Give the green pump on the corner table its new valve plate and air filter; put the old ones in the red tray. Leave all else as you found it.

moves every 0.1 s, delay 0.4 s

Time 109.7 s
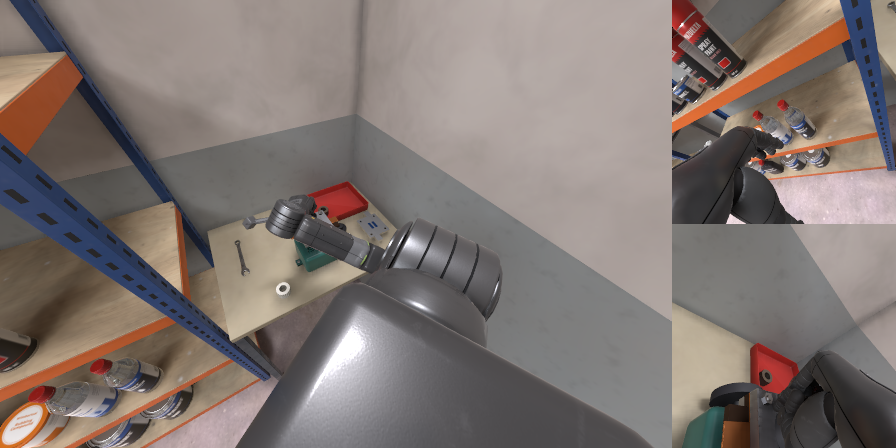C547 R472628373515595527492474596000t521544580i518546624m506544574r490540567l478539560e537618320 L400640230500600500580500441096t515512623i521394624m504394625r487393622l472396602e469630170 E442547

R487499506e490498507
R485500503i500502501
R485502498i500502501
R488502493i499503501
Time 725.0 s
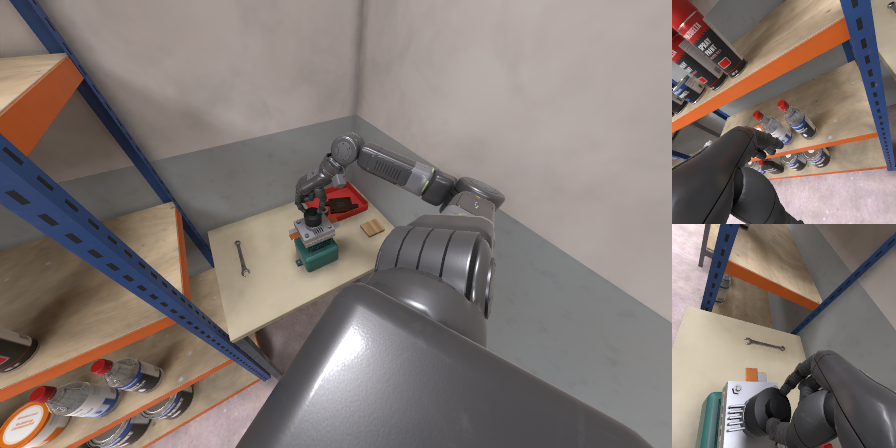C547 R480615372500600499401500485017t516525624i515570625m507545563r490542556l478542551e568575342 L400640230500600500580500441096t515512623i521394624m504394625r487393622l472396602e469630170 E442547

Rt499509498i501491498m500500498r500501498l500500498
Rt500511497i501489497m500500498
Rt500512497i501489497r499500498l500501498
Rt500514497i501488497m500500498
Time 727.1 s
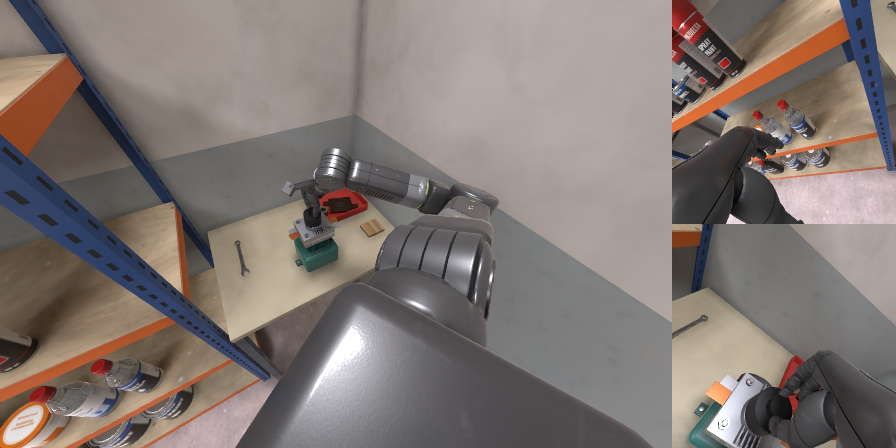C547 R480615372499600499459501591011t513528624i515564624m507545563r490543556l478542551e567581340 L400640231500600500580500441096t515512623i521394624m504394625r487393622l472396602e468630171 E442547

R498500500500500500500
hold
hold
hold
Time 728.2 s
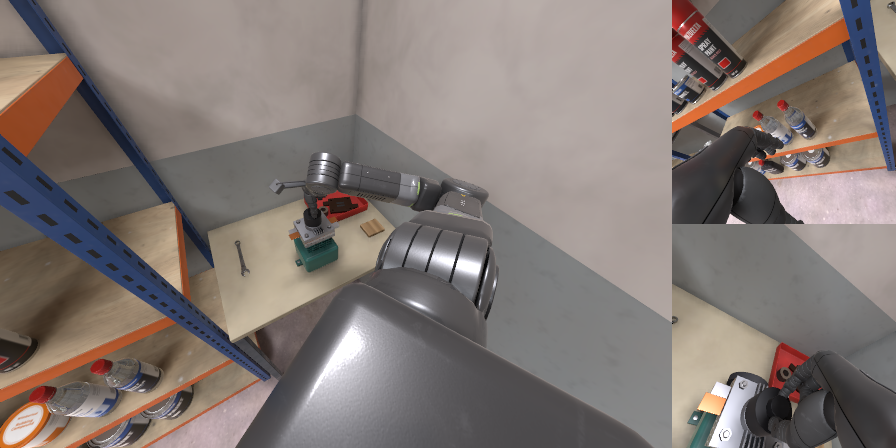C547 R480615372499600499470500595014t513526624i515565625m507545563r490543556l478542551e565581341 L400640230500600500580500441096t515512623i521394624m504394625r487393622l472396602e469630170 E442547

Rt501498500i500501500
R499500499500499499500t501498500
R499500500500496499500t501498500i500499500
R498500500501488499500
R498500500500471499500i500499500
R499500500500455499500
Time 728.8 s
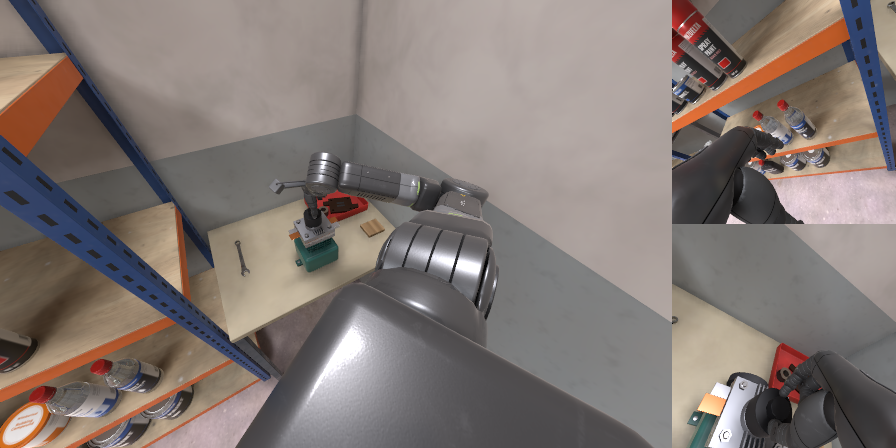C547 R480615371500600499469501595017t514524624i515568625m507545563r490543556l478542551e565581341 L400640230500600500580500441096t515512623i521394624m504394625r487393622l472396602e469630170 E442547

R500500500500446500500t499500500
R500500500500445501500
R499500499499445501500
R498500500499445500500
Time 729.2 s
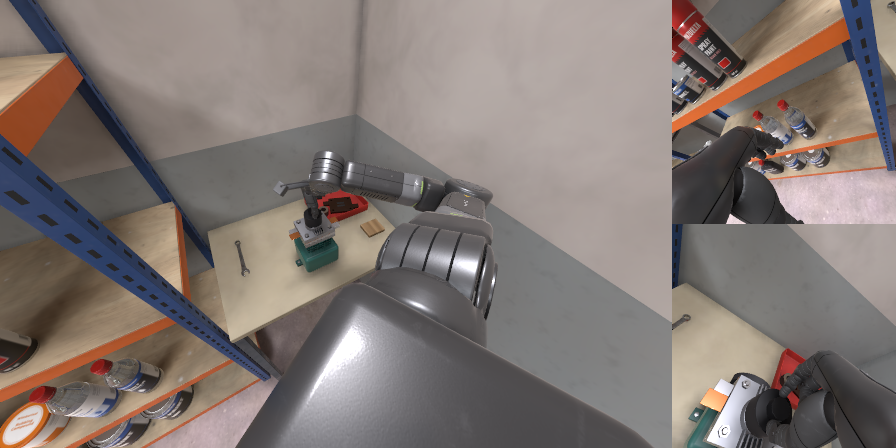C547 R480615372501600499440501580018t514523624i515567625m507545563r490543556l478542551e570580338 L400640230500600500580500441096t515512623i521394624m504394625r487393622l472396602e469630170 E442547

R497500500500444500500
R498500499500446500500t501503500i500503501m499499512r500497510l501497509
R499500499500461501500t501505500
R500500499499478500500
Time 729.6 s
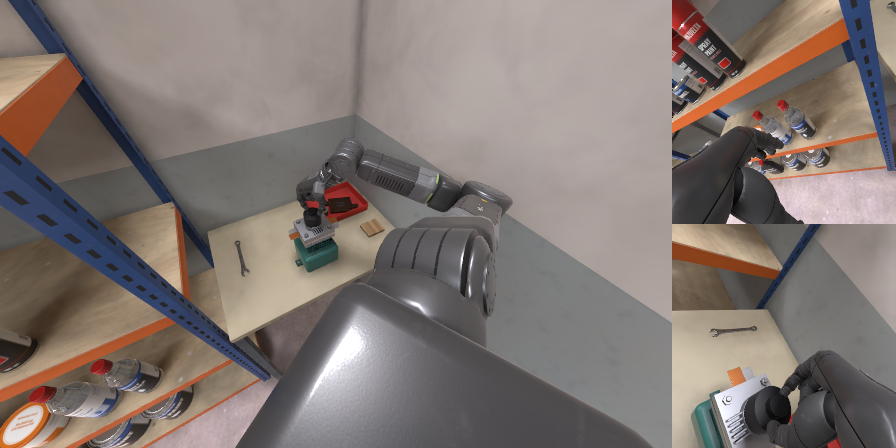C547 R480615372501600500404501528018t514523624i515567625m507545563r490543556l478542551e572577338 L400640230500600500580500441096t515512623i521394624m504394625r487393622l472396602e469630170 E442547

R499500499499495500500t501504500r500500503
R499500498500503499500t500504500
hold
R499500499t501504499i501495499l500501499
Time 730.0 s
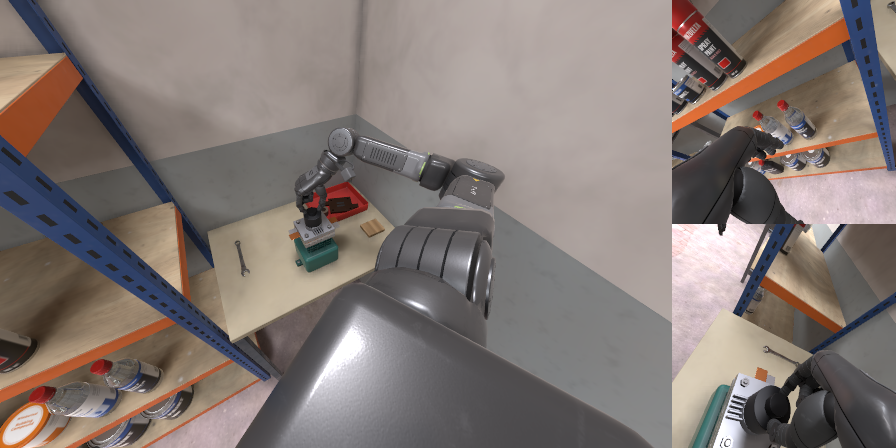C547 R480615372500600500405500468015t515526624i515569625m506543573r490540565l479538559e567569344 L400640230500600500580500441096t515512623i521394624m504394625r487393622l472396602e469630170 E442547

Rt502513496i502486496m500500497r500500497l500501498
R499501499500500500500t503521493i503478493l501500497
R499500499t503519494i502481495m501500497r500500497l501500497
Rt502516495i501485496m501500497r500500497
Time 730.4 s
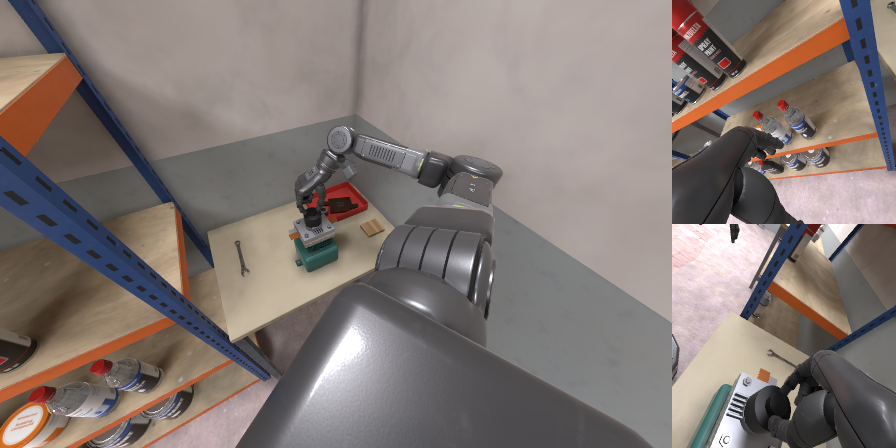C547 R480615372500600500405500469013t514529624i515570625m506543574r490540566l479538560e567569344 L400640230500600500580500441096t515512623i521394624m504394625r487393622l472396602e469630170 E442547

Rt502518494i502483495m500500497r500500497l501500497
R498500499500508500500t503522492i503480493m500500497r500500497
R498500499500522500500m500500497r500500497l500500498
R499500499500534500500t504523492i504479493m500500497r500501497l500500498
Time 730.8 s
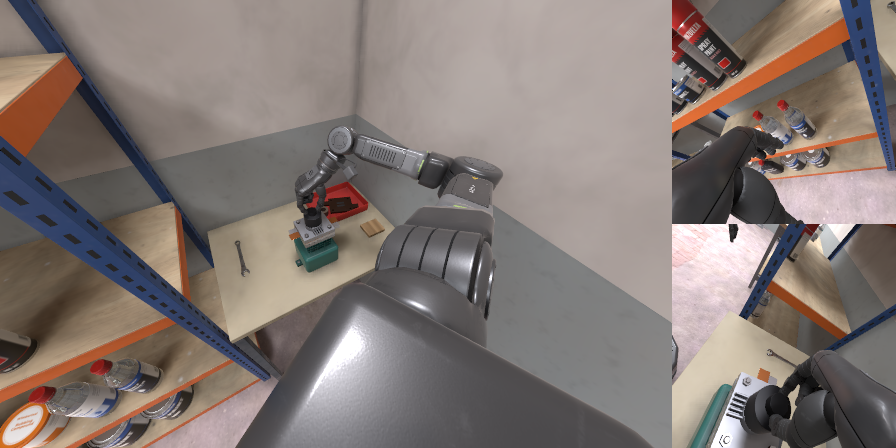C547 R480615372500600500405500469010t514530624i515566625m506544571r490540563l479539557e568570344 L400640230500600500580500441096t515512623i521394624m504394625r487393622l472396602e469630170 E442547

R499500499500539500500m500500497l500501498
R498500499500540499500
R498500499500540499500m500501498r500501498l500501499
R498500499501540500500
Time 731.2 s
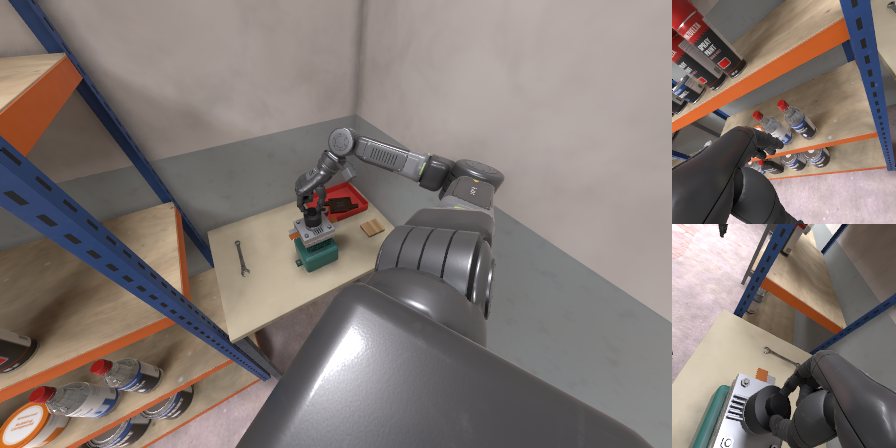C547 R480615372500600500400500492010t513530624i515565625m507544567r490540559l479539554e570574340 L400640230500600500580500441096t515512623i521394624m504394625r487393622l472396602e469630170 E442547

R498500500501540500500t507524492m500501498r500501499l500501499
R498500500500540500500
R497500500500540500500t508524492r499501499l500501499
R497500500500540500500
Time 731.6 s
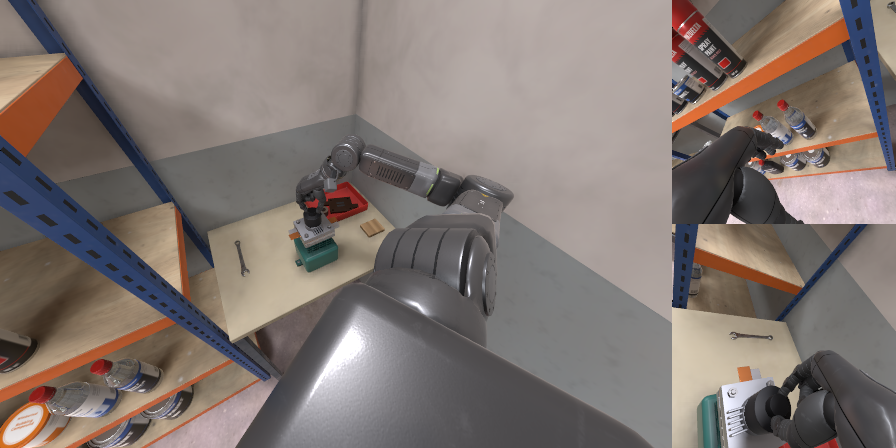C547 R480615372501600499407501536010t512530624i517565625m507544564r490541557l479540552e574578336 L400640230500600500580500441096t515512623i521394624m504394625r487393622l472396602e469630170 E442547

R496500499500540499500
R497500500500532499500
R497500501501518500500
hold
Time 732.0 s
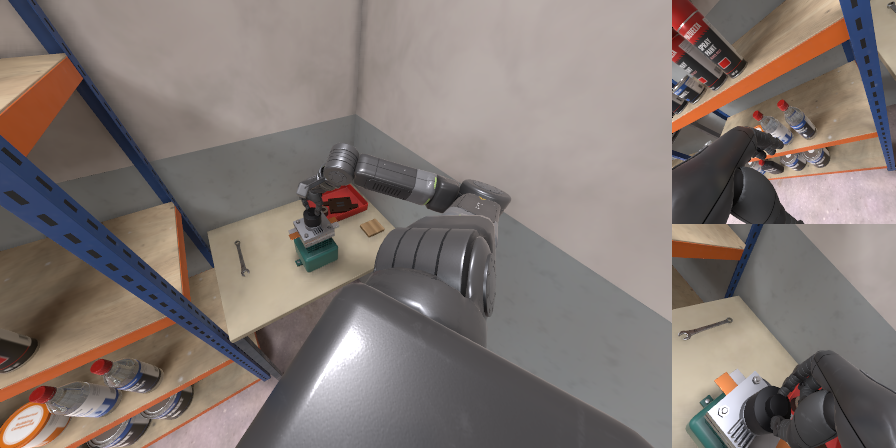C547 R480615372500600499438501578010t512530624i517565625m507545563r490542556l478541551e570578339 L400640230500600500580500441096t515512623i521394624m504394625r487393622l472396602e468630170 E442547

hold
R497500501500501500500t510524492i502481494r500501500
hold
hold
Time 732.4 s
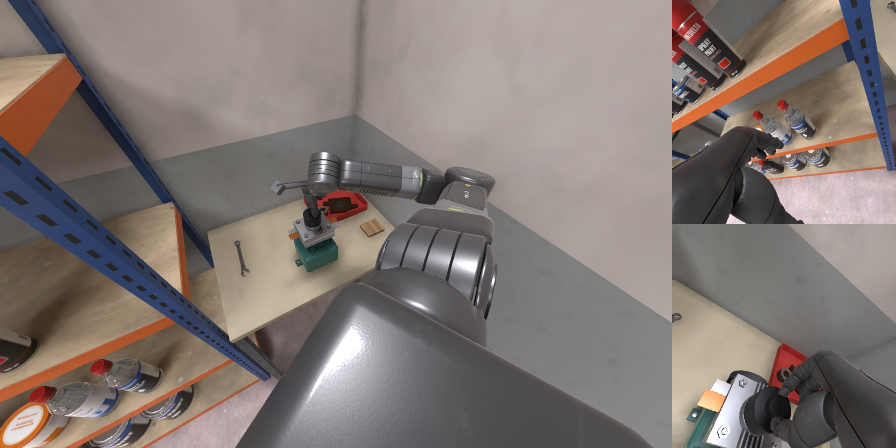C547 R480615372501600500468500595010t511529624i517564625m507545563r490542556l478542551e566575343 L400640231500600500580500441096t515512623i521394624m504394625r487393622l472396602e468630170 E442547

Rt510530488i503478491
R496500500t510536484i504472487
Rt510537483i504471486
hold
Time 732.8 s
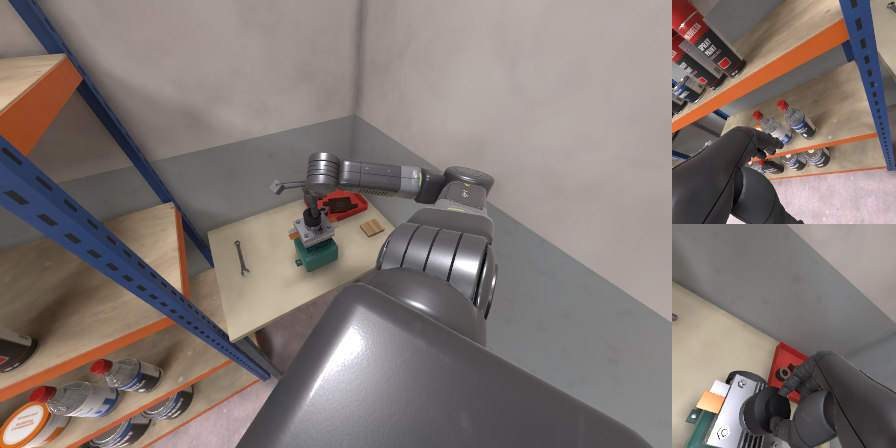C547 R480615372501600500469501595011t513529624i517564625m507545563r490543556l478542551e566575344 L400640231500600500580500441096t515512623i521394624m504394625r487393622l472396602e468630170 E442547

Rt510536484i505471487
hold
hold
R496500500500505500500e496495504
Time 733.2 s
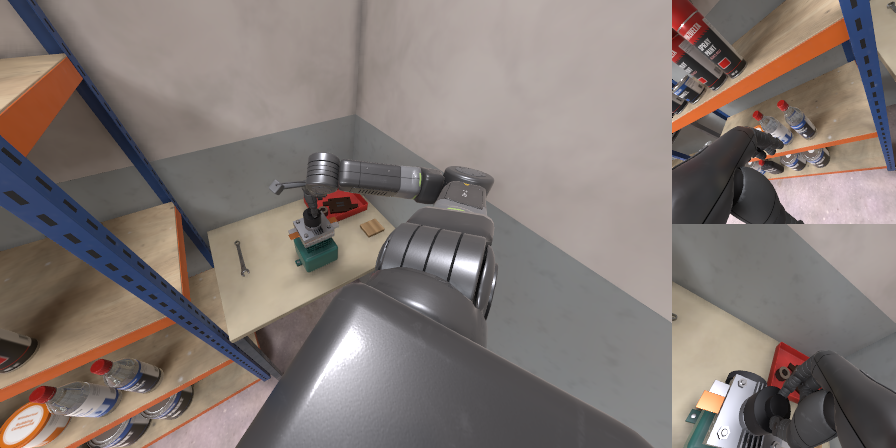C547 R480615372501600500469501595010t513530624i515564624m507545563r490543556l478542551e565574344 L400640231500600500580500441096t515512623i521394624m504394625r487393622l472396602e468630170 E442547

R495499500500511500500e492493508
R495499500500515500500t511537483i503470486
R495499500501515501500
R495499501501510501500t513536483
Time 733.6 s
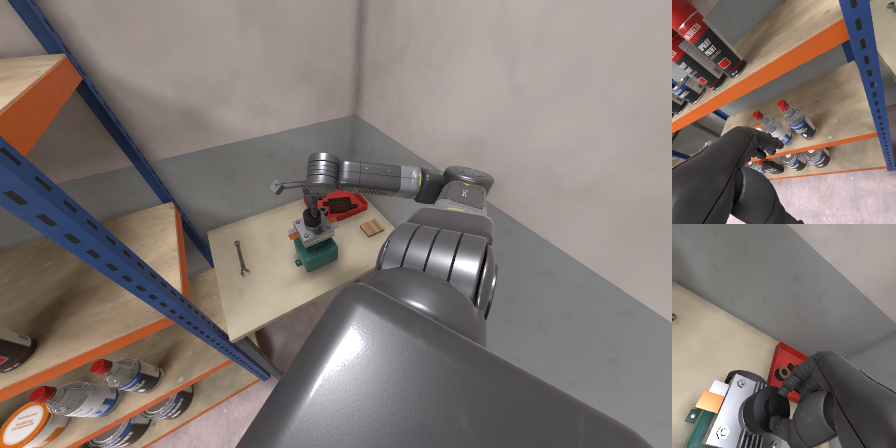C547 R480615372501600500470501595010t513530624i518564625m507545563r490543556l478542551e565574344 L400640230500600500580500441096t515512623i521394624m504394625r487393622l472396602e468630170 E442547

R496499501i505472487
hold
hold
hold
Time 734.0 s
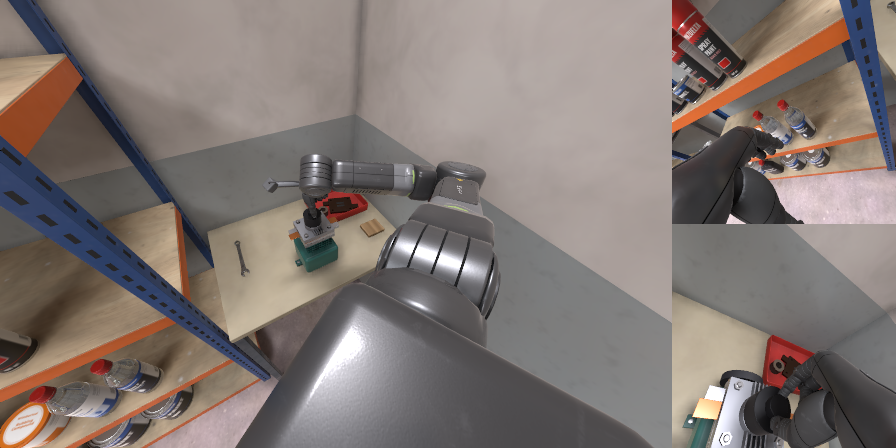C547 R480615371501600500488500599010t513529624i515564625m507545563r490543556l478542551e561574347 L400640230500600500580500441096t515512623i521394624m504394625r487393622l472396602e468630170 E442547

Ri503470486
hold
hold
Ri505471487
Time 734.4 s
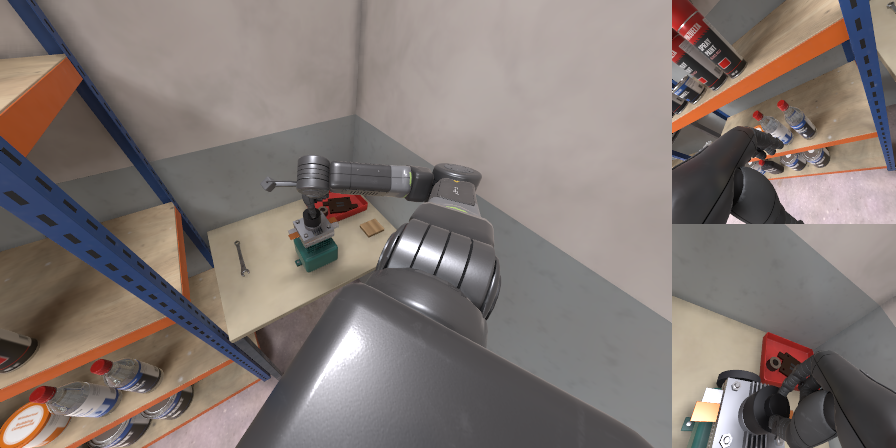C547 R480615372501600500489500599010t514530624i518564625m507545563r490543556l478542551e560574347 L400640231500600500580500441096t515512623i521394624m504394625r487393622l472396602e468630171 E442547

R498500500500500500500
hold
hold
hold
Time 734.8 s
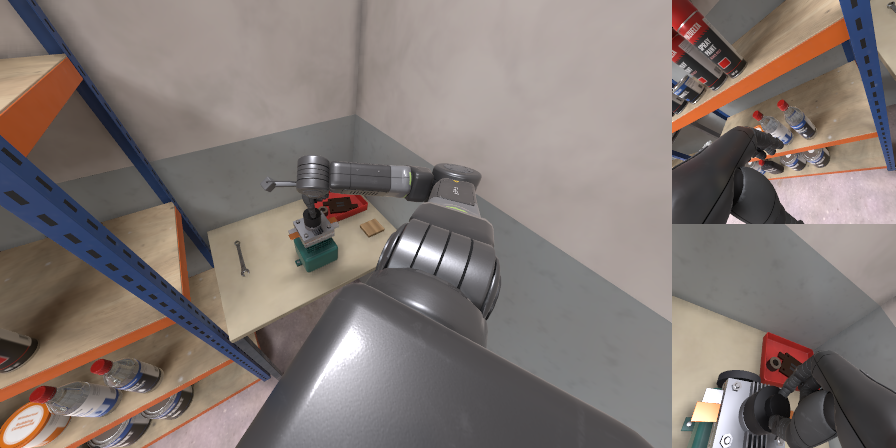C547 R480615372501600500489500599010t514530624i515564625m507545563r490543556l478542551e561575347 L400640231500600500580500441096t515512623i521394624m504394625r487393622l472396602e468630171 E442547

Rt506532487i505474489
Rt503515495i502488496
Rt499500500i500500501
Rt500499500i500501500
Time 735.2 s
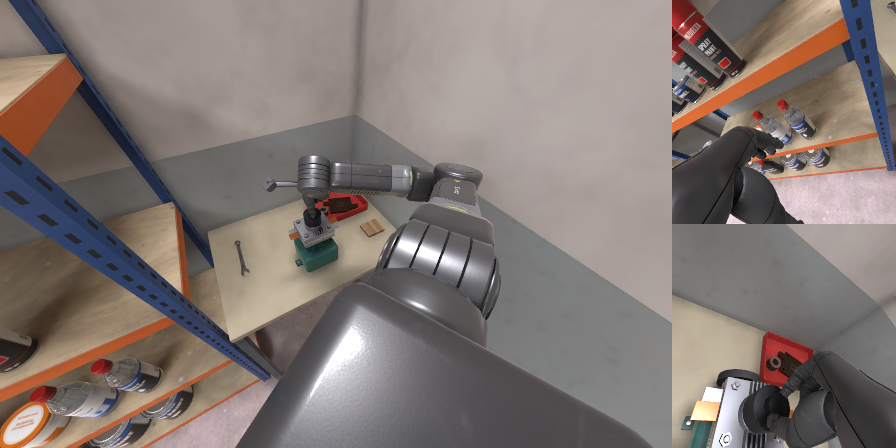C547 R481615371501600500489500599010t517530624i515564625m507545563r490543556l478542551e561574347 L400640231500600500580500441096t515512623i521394624m504394625r487393622l472396602e468630170 E442547

Rt500499500i500501500
R497500500t501499500i500502500
Rt501497500i500504500
Rt501491500i500509500m500499505r500498504l500499504
Rt500491500i500510500m500499506r500499503l500499503
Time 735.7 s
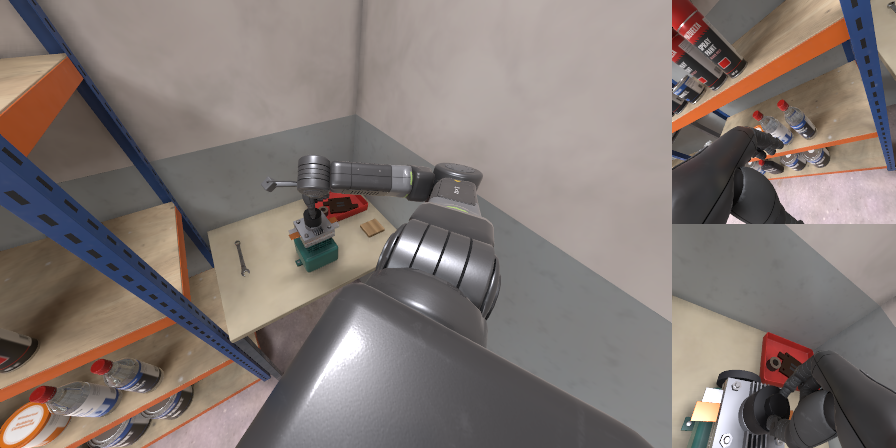C547 R481615371501600500489500599014t516527624i515566625m507545563r490543556l478542551e561574346 L400640230500600500580500441096t515512623i521394624m504394625r487393622l472396602e469630170 E442547

Rt499492500i500509500m500500506r500498507l501498506
Rt499498500i500504500m500500506l501499503
R498499499500498500500t499502500i500498500m500500506r500500504l500500503
R497499499500495501500i500495500r500500502l500500502
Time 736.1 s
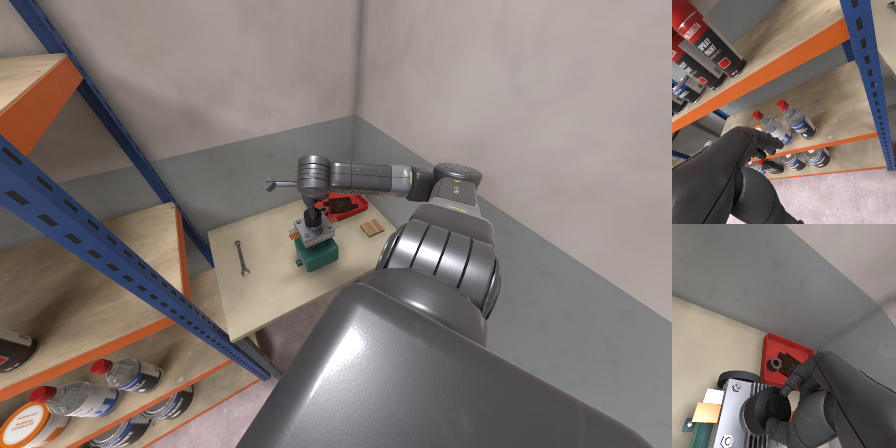C547 R480615371501600500489500599021t516522624i515572625m507544565r490542558l478541553e561574346 L400640230500600500580500441096t515512623i521394624m504394625r487393622l472396602e469630170 E442547

R497499498500484501500r500500502l501499502e514504490
R498499499500472501500l501499502e522512481
R499500499500462500500r500500502
R500499500500456500500
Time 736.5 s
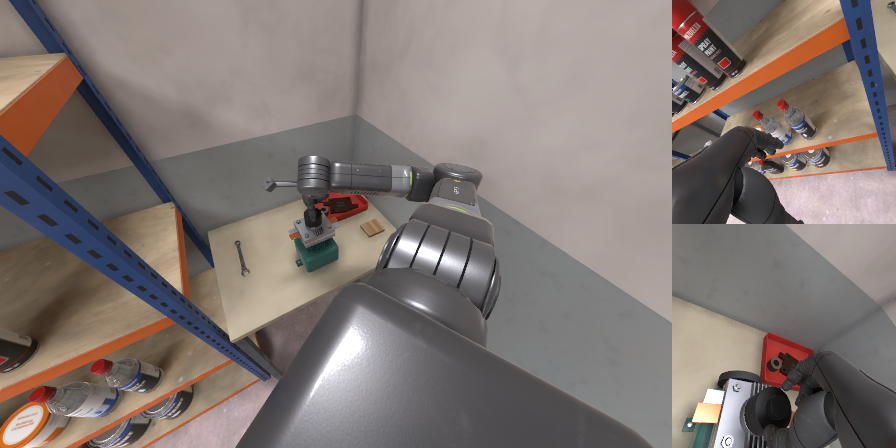C547 R480615371501600500487500599027t515519624i515576625m507544573r490541564l478540557e562574346 L400640230500600500580500441096t515512623i521394624m504394625r487393622l472396602e469630170 E442547

R500499500500451500500
R499499500501448501500
R499499500501446501500i501498501
R498499500501445501500
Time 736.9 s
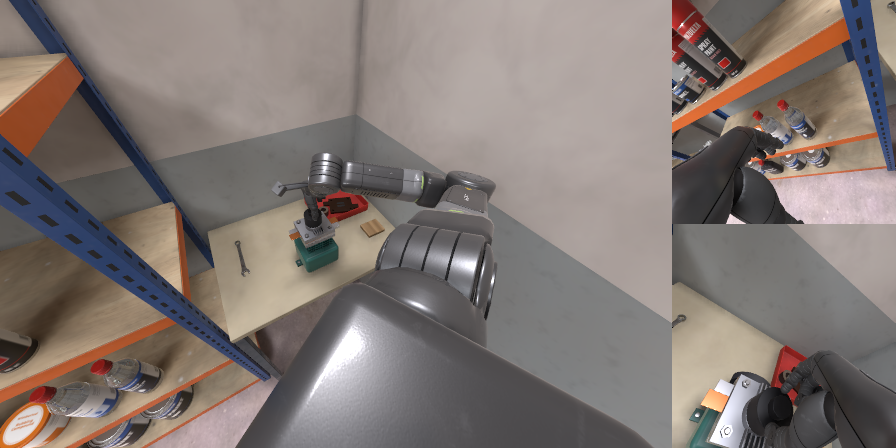C547 R480615371500600499444501583024t515520624i515574625m507544574r490541566l479539559e571578339 L400640230500600500580500441096t515512623i521394624m504394625r487393622l472396602e469630170 E442547

R498499500500445500500
R498499499500447500500
R499499499500462501500i500498499
R499499499500481501500
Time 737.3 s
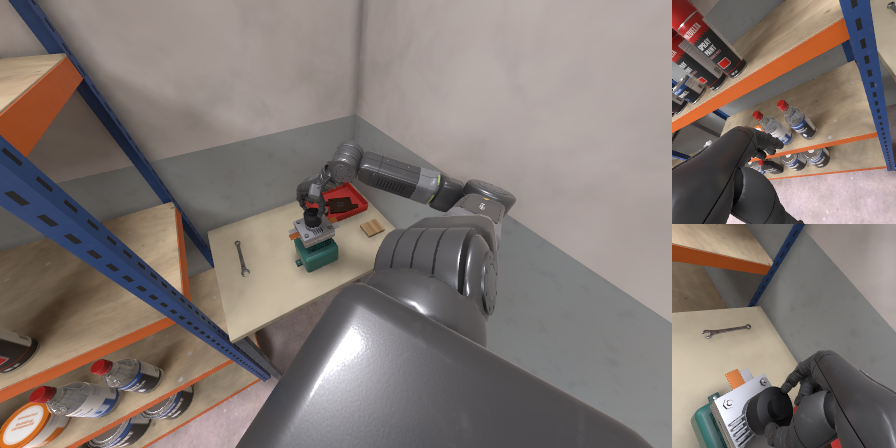C547 R480615371500600500407500536024t515520624i515574626m507544574r490541566l479539559e574576337 L400640230500600500580500441096t515512623i521394624m504394625r487393622l472396602e469630170 E442547

Ri500499499
hold
hold
Ri500501500
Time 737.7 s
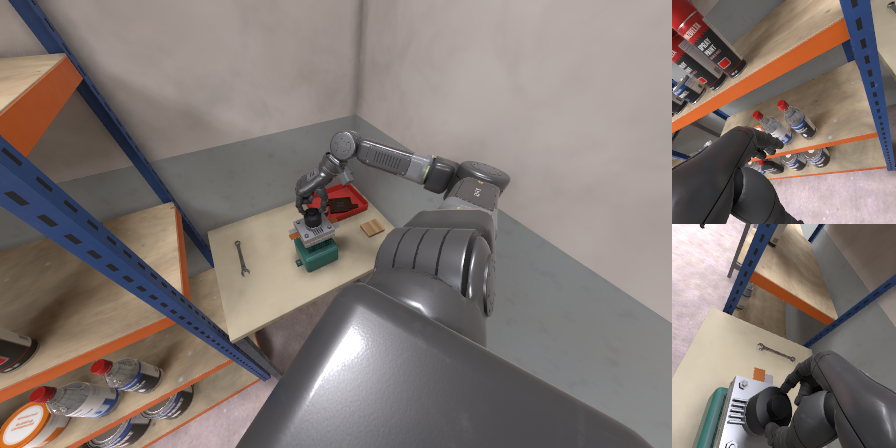C547 R480615371499600500403499478024t515520624i515573626m507544574r490541566l479539559e570570342 L400640230500600500580500441096t515512623i521394624m504394625r487393622l472396602e469630170 E442547

hold
hold
hold
R498500499
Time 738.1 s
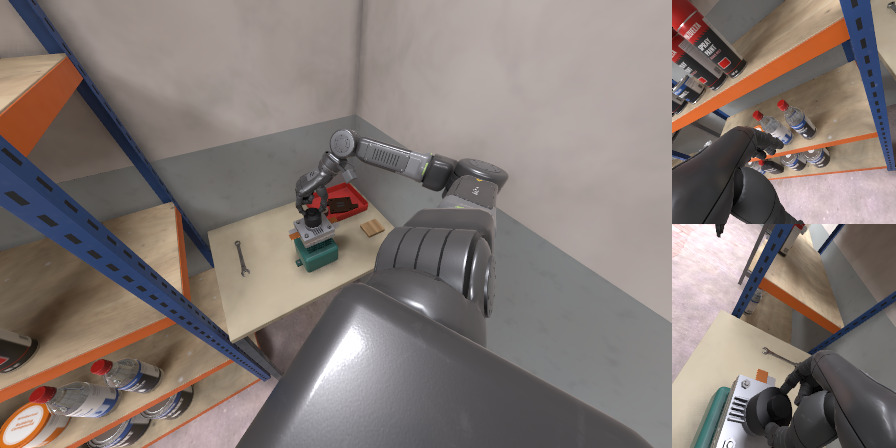C547 R480615371499600500403499476023t515520624i515573625m507544574r490541566l479539559e570570342 L400640230500600500580500441096t515512623i521394624m504394625r487393622l472396602e469630170 E442547

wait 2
R499500499
Ri499501501
hold
R499499500500498499500
R499498500501494499500t501509498i501491498m500500499r500500499l500500499
R498497500501491499500t501519496i502482495m500500497r500500497l500500498
R498497499501491499500t502525493i504474492l501500497
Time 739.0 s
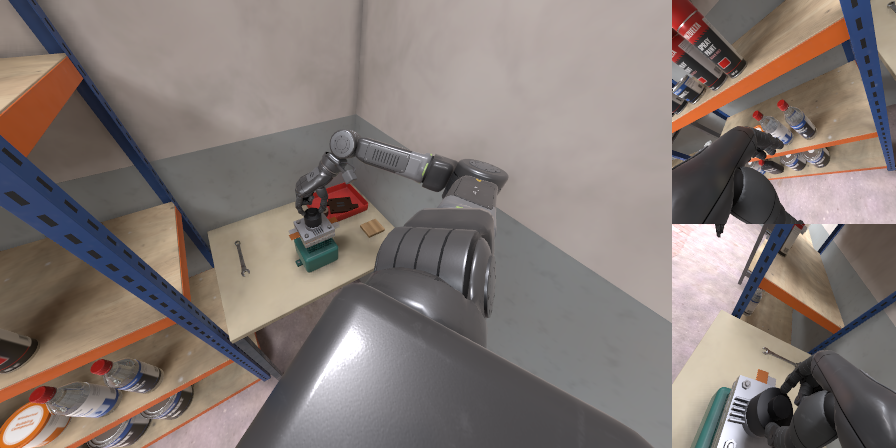C547 R480615371499600500403499476024t515520624i515574626m507544574r490541566l479539559e570570342 L400640230500600500580500441096t515512623i521394624m504394625r487393622l472396602e469630170 E442547

R499498500500494499500t501518495i503481494m500500497r500500497l501501497
R499498500500500500500t500511497i501490498m500500497r500500497
R499498499500511500500t500507499i500495499m500500497l501501498
R499499499500531500500m500500497r500500497l500500498
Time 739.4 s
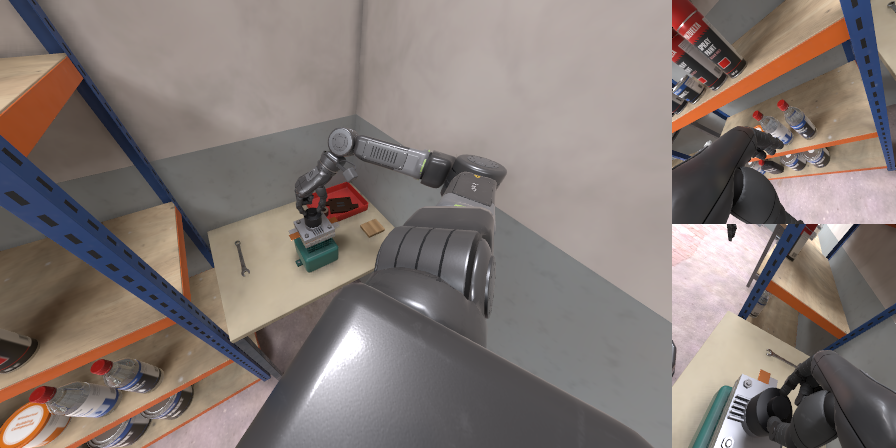C547 R480615371501600501406501466012t516528623i516565624m507544571r490540564l479539557e568567344 L400640230500600500580500441096t515512623i521394624m504394625r487393622l472396602e469630170 E442547

R499499500500547500500m500500497l500500498
R499499500501554500500t501509498i501492498m500500497r500501497l500500498e514531476
R499499500501555500500t501512497i501488497m500500497r500501497l500501498e505532481
R498499500501556500500t502514496i502485496m500500497l500501498
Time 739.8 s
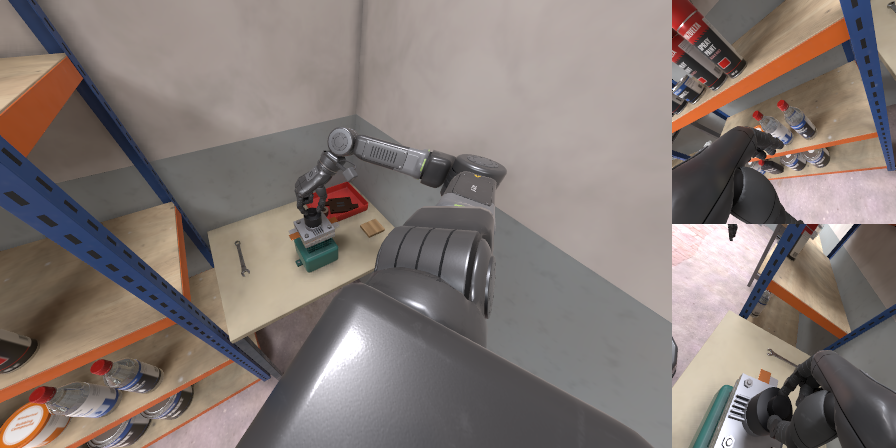C547 R480615371501600500401501490012t515528624i516566624m507544568r490541560l479540554e570571342 L400640230500600500580500441096t515512623i521394624m504394625r487393622l472396602e469630170 E442547

R498499500500556500500t502516495i502483495m500501498r500501498
R498499500500556500500t503518494i503481494l500501499
R498499500500555500500t503520494i503479493m500501499r500501499e475496521
R499498501501550500500r499501499
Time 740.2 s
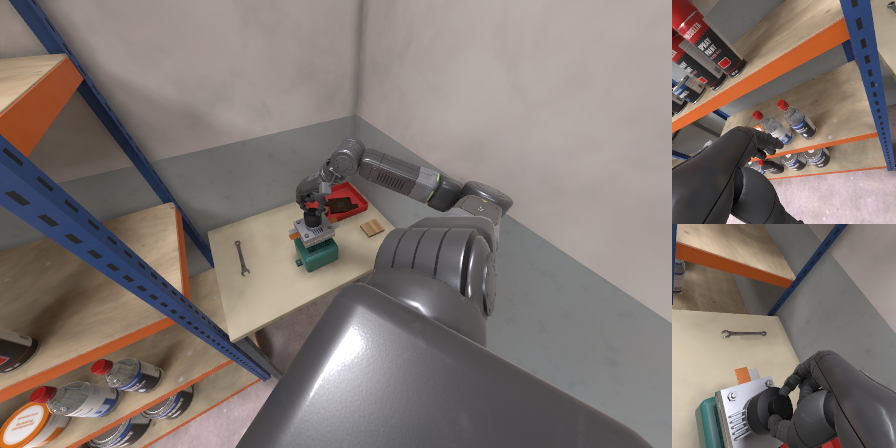C547 R480615371501600500414501551011t515529623i515567624m507544564r490541558l478541552e573581335 L400640230500600500580500441096t515512623i521394624m504394625r487393622l472396602e469630170 E442547

R499498501501531500500i503478493
R500498500501513500500i502479493
R500498500t501513496i501487496
Rt501509498i501492498
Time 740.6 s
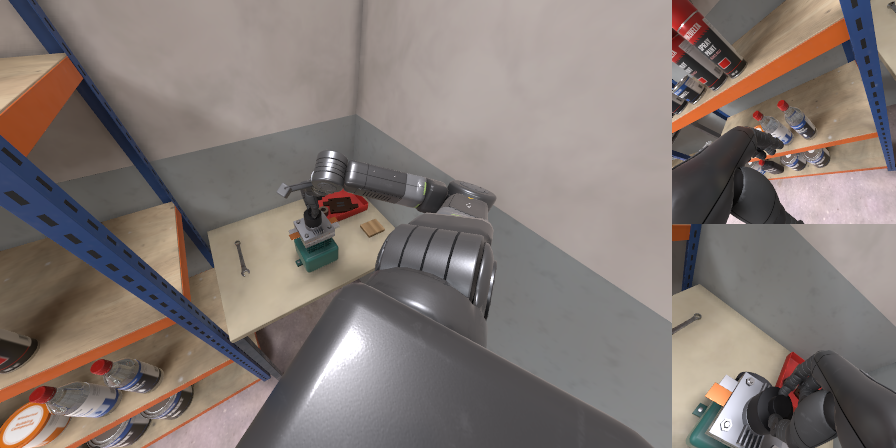C547 R480615371500600500468500595011t516530624i516566624m507545563r490542556l478542551e565581341 L400640230500600500580500441096t515512623i521394624m504394625r487393622l472396602e469630170 E442547

Ri502491498
R499498500500501500500t500505499i501496499
R499499499500504500500t500501500i499500500
R499499499500507500500t500499500i499501500
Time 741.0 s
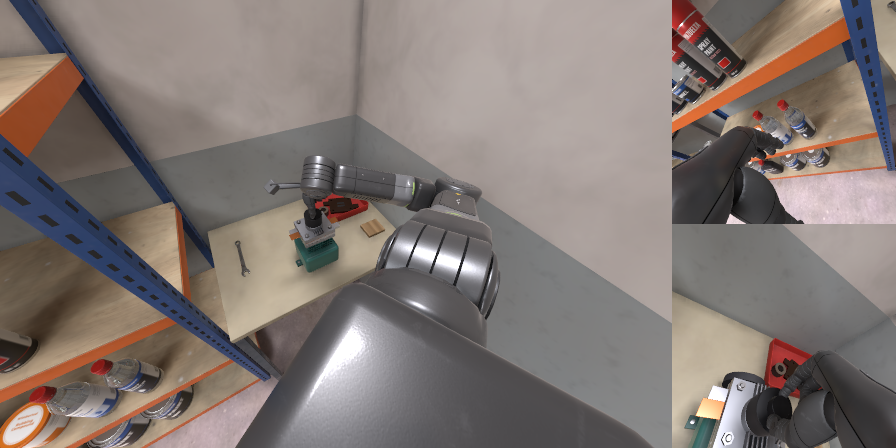C547 R480615371500600501479499598013t517528624i516566625m507545563r489543556l478542551e563581343 L400641230500600500580500441096t515512623i521394624m504394625r487393622l472396602e469630170 E442547

R499499499500507500500t500499500i500501500
R498500499500492500500t500498500i500501500e505505495
R499500499499470499500t500497500i500503500e522504485
R500500499499453499500
R501498500500446500500t499497500i500501500m500499504r500500503l501498502
